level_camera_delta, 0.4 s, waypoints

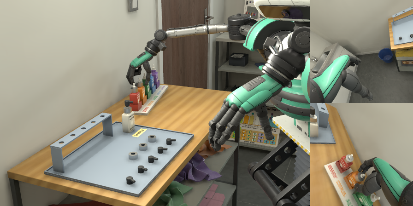R -80 533 1711, 2 100 1, -98 2 -22, 38, tips 15 20 124, 24 73 125, 7 73 125, -10 40 65, -22 40 58. L 166 362 766, 0 100 0, 99 0 15, 96, tips 15 12 123, 21 -106 124, 4 -106 125, -13 -107 122, -28 -104 102. Base. Camera 636, -1 34 94, 100 3 0

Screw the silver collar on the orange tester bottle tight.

R498499500499416500500t500500500m500500500r500500501l500500501 L500500500 B500500500
